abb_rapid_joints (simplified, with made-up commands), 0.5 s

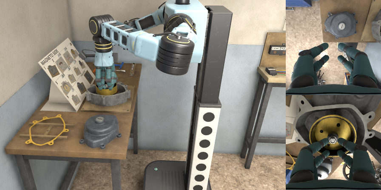R joints 63 20 -80 97 -113 89 50, 410 2 948, -3 8 -100, -91 -41 0, 20, tips 18 -18 131, 19 18 131, -19 18 131, -19 -18 131. L joints 136 88 -127 132 -83 96 -46, 344 320 1107, 0 0 -100, 0 -100 0, 23, tips 19 19 131, 19 -20 131, -19 -20 131, -19 20 131. Torso joints 795. Base. Camera 157 1164 1520, 5 -88 -47, -100 -6 0
T_ROB_R: MoveAbsJ [62.7,19.8,-80.3,97.3,-112.5,89.0,50.2], v10, fine, tool0;
T_ROB_R: g_MoveTo 20.1;
T_ROB_R: Set_thumb [18.1,-18.2,130.9];
T_ROB_R: Set_index [18.6,18.2,131.2];
T_ROB_R: Set_middle [-18.6,18.3,130.8];
T_ROB_R: Set_ring [-18.6,-18.4,130.9];
T_ROB_L: MoveAbsJ [136.1,87.7,-127.1,132.2,-82.6,95.7,-45.9], v10, fine, tool0;
T_ROB_L: g_MoveTo 22.7;
T_ROB_L: Set_thumb [18.9,19.1,130.5];
T_ROB_L: Set_index [18.6,-19.7,131.3];
T_ROB_L: Set_middle [-18.6,-19.5,130.9];
T_ROB_L: Set_ring [-18.6,19.9,130.5];
Set_torso [794.7];
Set_base [0.0,0.0,0.0];

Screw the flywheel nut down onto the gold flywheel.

T_ROB_R: MoveAbsJ [69.5,20.1,-87.5,96.6,-104.9,89.4,-22.6], v60, fine, tool0;
T_ROB_R: g_MoveTo 20.3;
T_ROB_R: Set_thumb [18.0,-17.6,130.9];
T_ROB_R: Set_index [18.6,18.3,131.2];
T_ROB_R: Set_middle [-18.6,18.7,130.8];
T_ROB_R: Set_ring [-18.6,-18.1,130.4];
T_ROB_L: g_MoveTo 22.0;
T_ROB_L: Set_index [18.6,-19.6,131.4];
T_ROB_L: Set_middle [-18.6,-19.2,130.2];
T_ROB_L: Set_ring [-18.6,20.4,130.5];
